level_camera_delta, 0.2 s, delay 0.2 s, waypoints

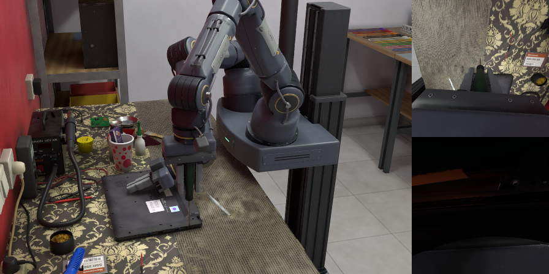R -208 710 1230, -90 41 -14, 16 0 -99, 4. L -33 553 962, 0 100 0, -97 0 -24, 26. Base. Camera 747, 0 41 91, 100 -1 0

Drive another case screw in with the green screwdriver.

R500499501499501498502 L500499500500500500474 B499500500
